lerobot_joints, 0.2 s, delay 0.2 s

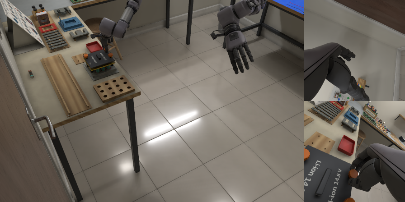R joints -12 9 87 -13 -104 144, 217 -416 899, 0 0 -100, -81 -59 0, 20, tips 11 29 124, 22 62 126, 5 64 126, -12 42 56, -28 39 51. L joints -10 20 122 159 57 -169, 481 332 1119, 34 53 -78, -92 2 -39, 96, tips 15 12 123, 26 -105 124, 5 -106 125, -16 -106 122, -40 -102 103. Torso joints 699. Base. Camera 1428 305 1778, -68 -25 -69, -32 95 -2
{"right_j1.pos": -12.4, "right_j2.pos": 8.7, "right_j3.pos": 86.8, "right_j4.pos": -13.2, "right_j5.pos": -104.4, "right_j6.pos": 143.6, "right_grip.pos": 21, "right_thumb_x.pos": 10.5, "right_thumb_y.pos": 28.6, "right_thumb_z.pos": 124.3, "right_index_x.pos": 21.8, "right_index_y.pos": 62.5, "right_index_z.pos": 125.6, "right_middle_x.pos": 5.0, "right_middle_y.pos": 64.2, "right_middle_z.pos": 125.7, "right_ring_x.pos": -11.7, "right_ring_y.pos": 42.5, "right_ring_z.pos": 55.7, "right_little_x.pos": -27.6, "right_little_y.pos": 39.3, "right_little_z.pos": 51.4, "left_j1.pos": -9.9, "left_j2.pos": 19.9, "left_j3.pos": 122.2, "left_j4.pos": 158.7, "left_j5.pos": 56.6, "left_j6.pos": -169.3, "left_grip.pos": 100, "left_thumb_x.pos": 15.0, "left_thumb_y.pos": 12.0, "left_thumb_z.pos": 123.1, "left_index_x.pos": 25.9, "left_index_y.pos": -105.4, "left_index_z.pos": 124.4, "left_middle_x.pos": 5.0, "left_middle_y.pos": -106.2, "left_middle_z.pos": 125.3, "left_ring_x.pos": -16.1, "left_ring_y.pos": -106.3, "left_ring_z.pos": 121.7, "left_little_x.pos": -39.7, "left_little_y.pos": -102.0, "left_little_z.pos": 103.2, "t1.pos": 698.5, "forward.pos": 0.0, "left.pos": 0.0, "turn_left.pos": 0.0}

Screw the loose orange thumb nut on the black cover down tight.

{"right_j1.pos": -19.4, "right_j2.pos": 5.9, "right_j3.pos": 90.7, "right_j4.pos": -27.1, "right_j5.pos": -89.7, "right_j6.pos": 121.7, "right_grip.pos": 25, "right_thumb_x.pos": 11.3, "right_thumb_y.pos": 25.7, "right_thumb_z.pos": 124.0, "right_index_x.pos": 22.0, "right_index_y.pos": 66.5, "right_index_z.pos": 125.5, "right_middle_x.pos": 5.0, "right_middle_y.pos": 68.3, "right_middle_z.pos": 125.2, "right_ring_x.pos": -11.8, "right_ring_y.pos": 42.0, "right_ring_z.pos": 56.3, "right_little_x.pos": -27.3, "right_little_y.pos": 39.4, "right_little_z.pos": 51.4, "left_j1.pos": -10.0, "left_j2.pos": 19.8, "left_j3.pos": 122.2, "left_j4.pos": 158.7, "left_j5.pos": 56.6, "left_j6.pos": -169.4, "left_grip.pos": 100, "left_thumb_x.pos": 15.0, "left_thumb_y.pos": 11.9, "left_thumb_z.pos": 123.1, "left_index_x.pos": 25.9, "left_index_y.pos": -105.4, "left_index_z.pos": 124.4, "left_middle_x.pos": 5.0, "left_middle_y.pos": -106.2, "left_middle_z.pos": 125.3, "left_ring_x.pos": -16.1, "left_ring_y.pos": -106.3, "left_ring_z.pos": 121.7, "left_little_x.pos": -39.7, "left_little_y.pos": -102.0, "left_little_z.pos": 103.2, "t1.pos": 698.5, "forward.pos": 0.1, "left.pos": -0.1, "turn_left.pos": 0.0}
